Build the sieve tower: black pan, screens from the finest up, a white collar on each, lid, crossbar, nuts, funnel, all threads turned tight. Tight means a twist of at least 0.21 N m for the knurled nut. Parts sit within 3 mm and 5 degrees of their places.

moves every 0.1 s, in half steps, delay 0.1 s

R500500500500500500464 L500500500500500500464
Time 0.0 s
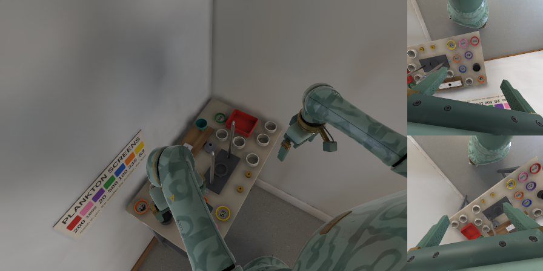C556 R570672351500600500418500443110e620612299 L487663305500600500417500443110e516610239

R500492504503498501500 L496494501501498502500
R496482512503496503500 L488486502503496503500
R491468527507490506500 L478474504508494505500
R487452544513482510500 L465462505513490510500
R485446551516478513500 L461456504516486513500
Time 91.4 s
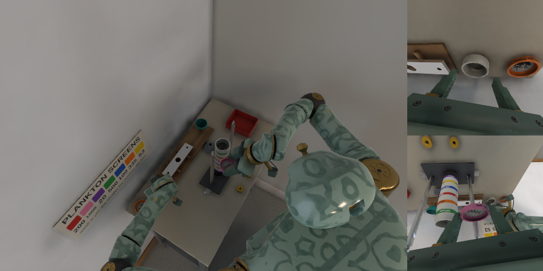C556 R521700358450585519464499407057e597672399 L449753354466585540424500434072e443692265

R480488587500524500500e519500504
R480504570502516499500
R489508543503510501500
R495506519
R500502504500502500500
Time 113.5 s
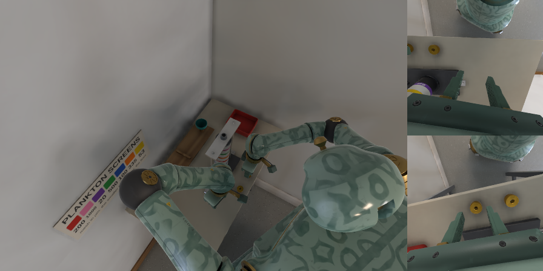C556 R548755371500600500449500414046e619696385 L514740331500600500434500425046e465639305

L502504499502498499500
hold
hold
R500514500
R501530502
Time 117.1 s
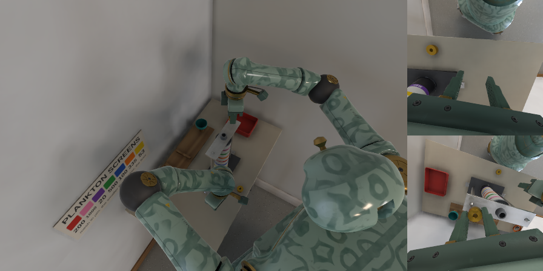C556 R524684392500600499498499400027e593652393 L514741332500600501435501424046e465639304

R497502503
hold
hold
Re503488501
Re511464502
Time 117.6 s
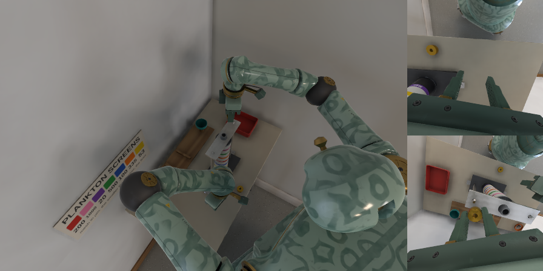C556 R523685392500600500498500400027e592651393 L514741332500600501435501424046e465639304

Re515446501
Re512442498
Re510440494
Re509438490
Re503434486
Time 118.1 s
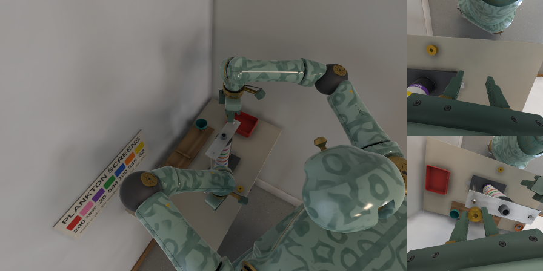C556 R523685393500600500498500400027e596635392 L514741332500600501435501424046e465639304

R501498497e501436480
Re497434475
Re493436471
Re490440468
Re491460476
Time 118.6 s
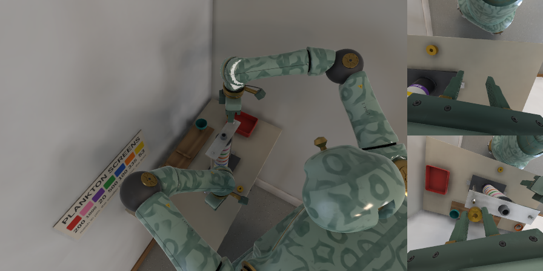C556 R523685392500600500498500400027e595618385 L514741331500600501435501424046e465639304

hold
hold
R502502499
R513508499
R523514498e520518518
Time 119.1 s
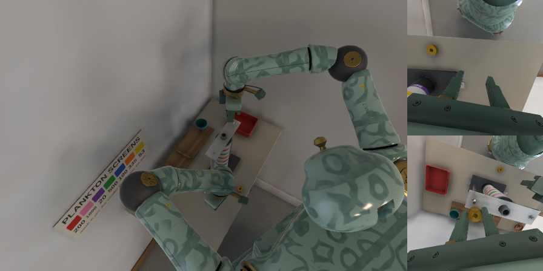C556 R524686392500600500498500400027e595616384 L514741332500600501435501424046e465639304

R520518496
R510520498
R502518499
R499512498
R502508499
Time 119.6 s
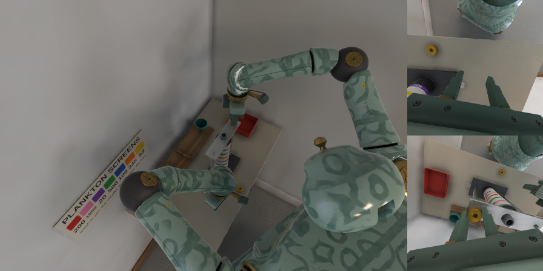C556 R527690392500600500498500400027e598620387 L514741331500600501435501424046e465639304

R502506499
hold
hold
R502500499500538500500e498502501
R502500499500578500500e497498499
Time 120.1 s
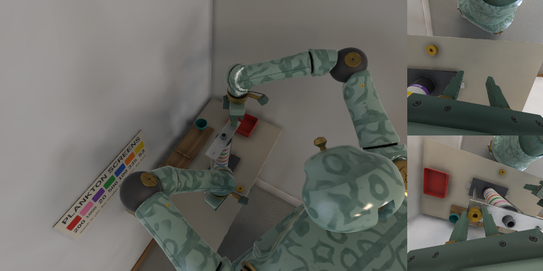C556 R527691392500600500486500401027e598621387 L514741331500600501435501424046e465639304

R502500499500592500500e497498499
R502500499500594500500e498502501
R502500499500594500500e498502501
R502500499500594500500e496500500
R502500499500594500500e498502501
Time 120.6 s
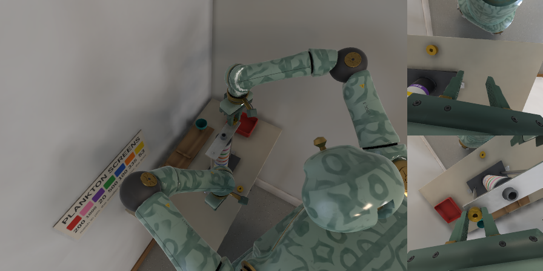C556 R527691392500600500414500448027e597620387 L514741331500600501435501424046e465639304

R501500497500592500500e498502501
R501500497498592501500e497498499
R501502497498588501516e500500500
R500502500500554500500
R500500500500518500500
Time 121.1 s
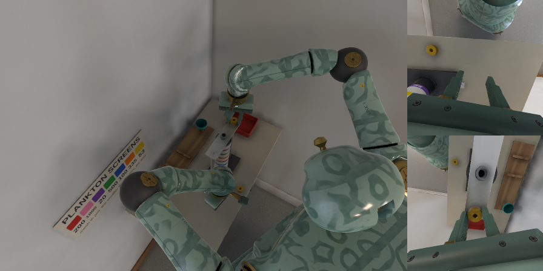C556 R527692392500600500402500522043e597620387 L514741331500600501435501424046e465639304

hold
R501498497500492500500
R501500497500454500500
R500500500500416500500
R500500500500398500500
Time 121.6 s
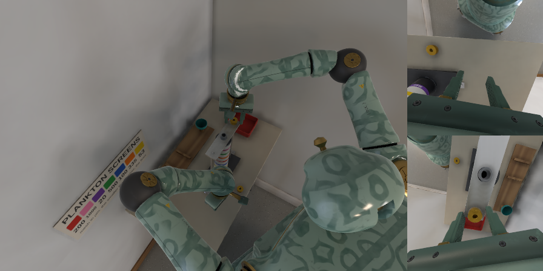C556 R527692392500600500401500490043e598623388 L514741331500600501435501424046e465639304

R502498499500394500500
R501498497500394500500
R500500500500394500500
R500500500500394500500
R500500500500394500500
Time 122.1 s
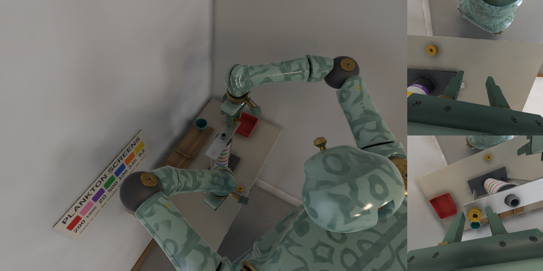C556 R527691392500600500456500410043e599633392 L514741332500600501435501424046e465639304

R501500497500394500500
R501500497500396500500
R502498499502396499500
R500498500502394499500
R499500498500396500500
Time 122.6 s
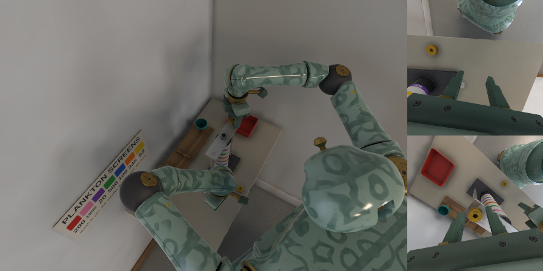C556 R527691392500600500552500415043e599643394 L514741332500600501435501424046e465639304

R499500498500394500500
R502500499500394500500
R502500499500394500500
R499500498500394500500
R499498498500394500500
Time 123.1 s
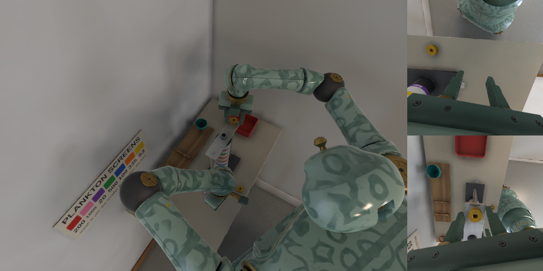C556 R527692392500600500600500499043e597652395 L514741332500600501435501424046e465639304

R500498500501396502500
R502500499501394502500e492538497
R501500497502396499500e492526497
R499500498502394499500e495508498
R500498500500394500500e500502500
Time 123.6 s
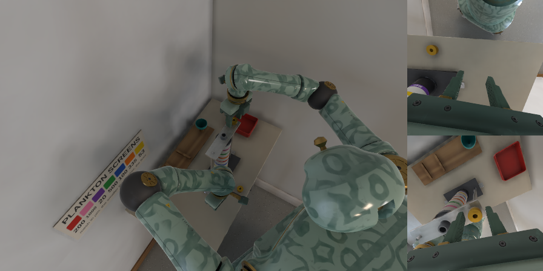C556 R527692392500600500555500583043e596659394 L514741332500600501435501424046e465639304

R502498499500394500500e500498500
R502500499500396500500e500502500
R500498500500402500500e497502499
R499500498500438500500
hold
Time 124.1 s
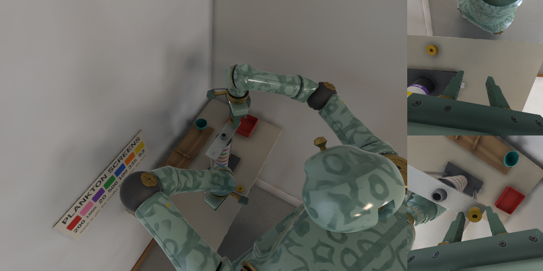C556 R527692392500600500472500596043e595659394 L514741332500600501435501424046e465639304

hold
R502498499
R502498499500500500479
hold
R502498499500508500500
R502498499500546500500
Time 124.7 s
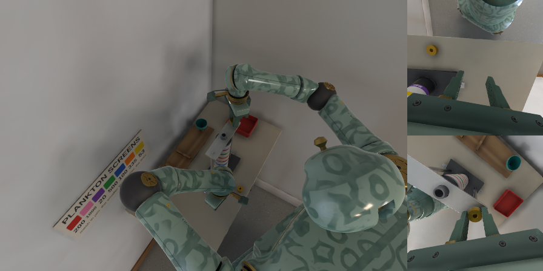C556 R527691392500600500471500596027e596659394 L514741331500600501435501424046e465639304

R502500499500586500500
R502500499500604500500
R502500499500610500500
R502500499499610498500
R502500499499608498500
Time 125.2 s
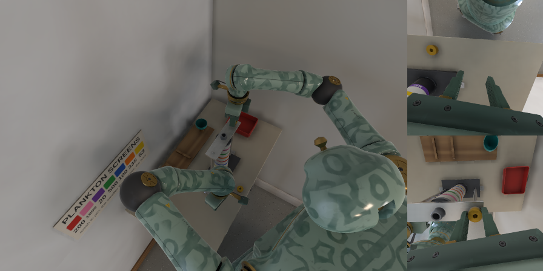C556 R527692392499600500553500585027e598650395 L514741331500600501435501424046e465639304

R502500499500608500500
R502500499500608500500
R502500499500608500500
R502500499500606500500
R502500499499608498500
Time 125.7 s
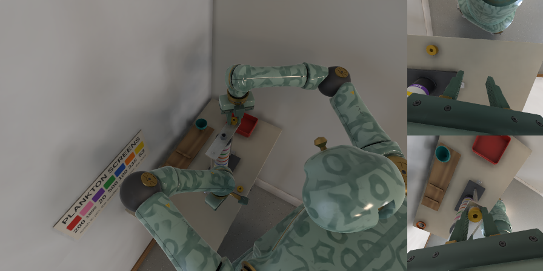C556 R527692392500600500600500498027e599640394 L514741331500600501435501424046e465639304

R502500499499608498500
R502500499500608500500
R502500499500606500500
R502500499500606500500
R502500499500606500500
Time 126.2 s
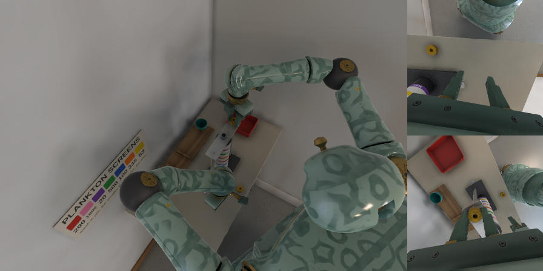C556 R527692392500600500550500414027e599631392 L514741331500600501435501424046e465639304

R502500499500606500500
R502500499500608500500
R502500499500608500500
R502500499500606500500
R502500499500606500500e492474486
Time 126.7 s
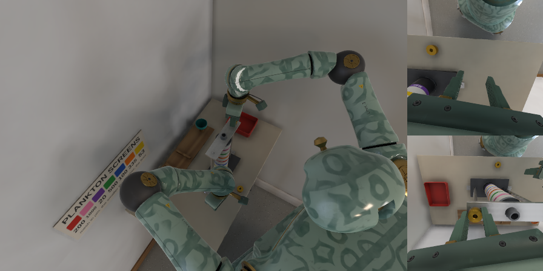C556 R527692392500600500452500412027e598622388 L514741331500600501435501424046e465639304

R502500499500608500500e493490494
R502500499500608500500e500500500
R502500499500608500500e501504502
R502500499498606501500e500500500
R503500501498600501516e501502502
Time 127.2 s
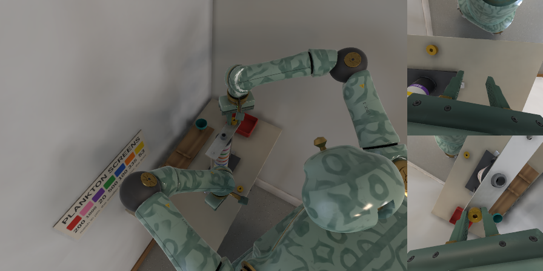C556 R527692392500600500400500495027e597620387 L514741331500600501435501424046e465639304

R503500501500562500500
R503500501500522500500
hold
R499498498500492500500
R499498498500454500500
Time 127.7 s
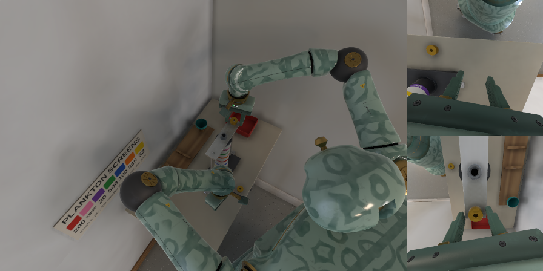C556 R527692392500600500405500533043e598620387 L514741332500600501435501424046e465639304

R501498497500412500500
R502498499500394500500
R500500500500394500500
R499500498500392500500
R502500499500392500500
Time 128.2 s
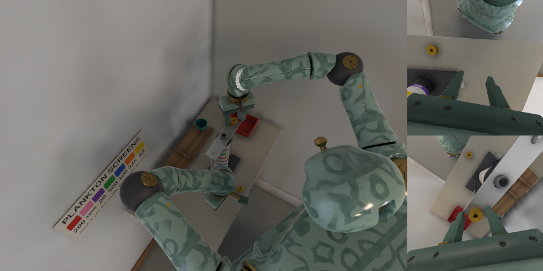C556 R527692392500600500413500451043e599630391 L514741332500600501435501424046e465639304

R502498499501392502500
R500498500501392502500
R500500500502392499500
R500500500502392499500
R499500498500392500500
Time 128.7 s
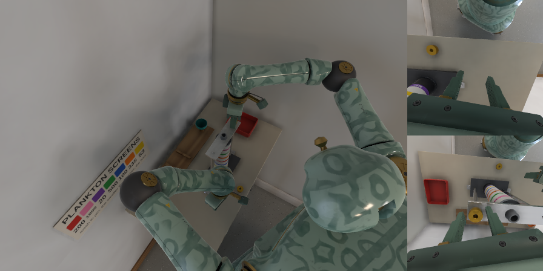C556 R527692392500600500498500400043e600639394 L514741332500600501435501424046e465639304

R501500497500392500500
R502500499502392499500
R500498500502394499500
R499498498500394500500
R501500497500392500500
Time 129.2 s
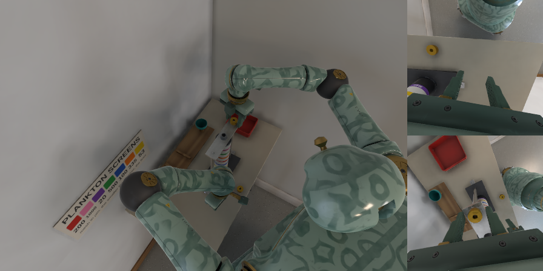C556 R527692392500600500584500446043e598649395 L514741331500600501435501424046e465639304

R502500499500392500500
R500500500500392500500e489540498
R499500498500392500500
R499500498502392499500
R501498497503392501500e495516498
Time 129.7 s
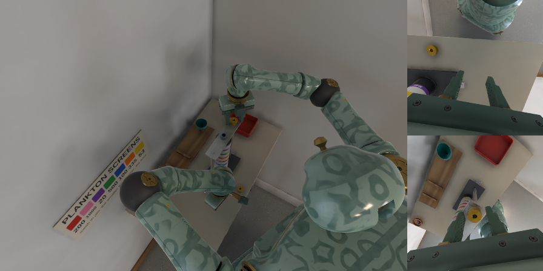C556 R527692392500600500590500544043e596658394 L514741332500600501435501424046e465639304

R502498499500392500500e502506499
R502498499500394500500e500502500
R500500500500394500500e500500500
R500500500500392500500e500498500
R500498500500400500500e500500500
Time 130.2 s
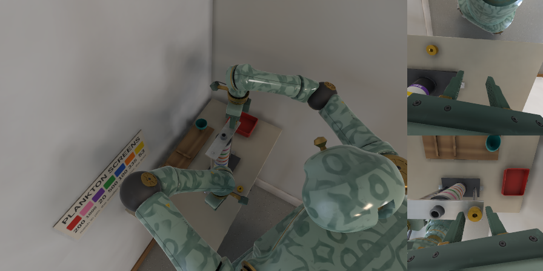C556 R527692392500600500509500600043e596659394 L514741332500600501435501424046e465639304

R501498497500438500500
R501500497500478500500
hold
hold
R500498500500500500479
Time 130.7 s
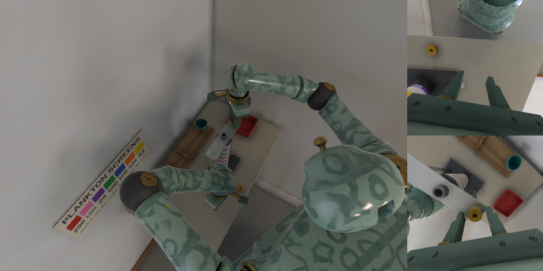C556 R527692392500600500471500596043e596660394 L514741331500600501435501424046e465639304

hold
hold
hold
R499498498500508500500
R499498498500546500500
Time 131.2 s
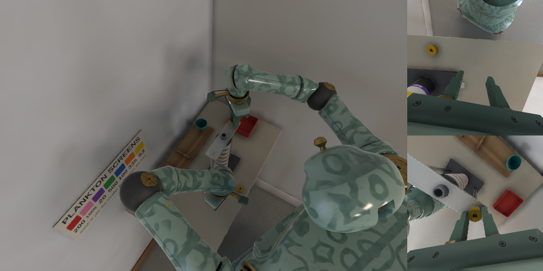C556 R527692392500600500473500596027e596659394 L514741332500600501435501424046e465639304

R499498498500588500500
R500498500500604500500
R500498500500606500500
R500500500500606500500
R500500500500602500500
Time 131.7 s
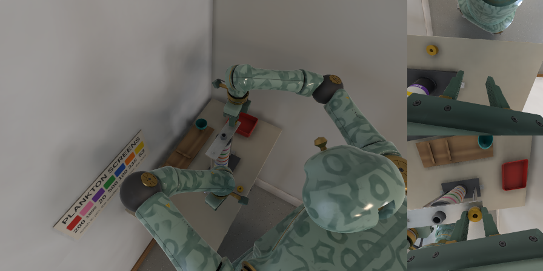C556 R527692392500600500561500579027e598650395 L514741331500600501435501424046e465639304

R500500500500578500500
R500500500500550500500
R500500500500538500500
R500500500500536500500
R500500500500536500500
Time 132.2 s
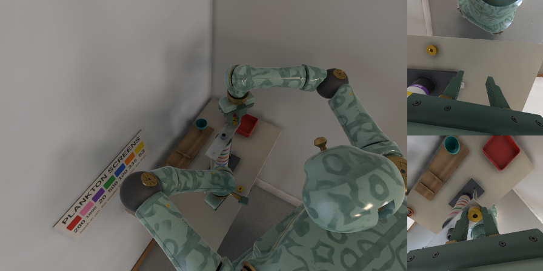C556 R527692392500600500593500537027e599645394 L514741331500600501435501424046e465639304

R500500500500540500500
R500500500500564500500
R500500500500592500500
R500500500500606500500
R502500499500608500500
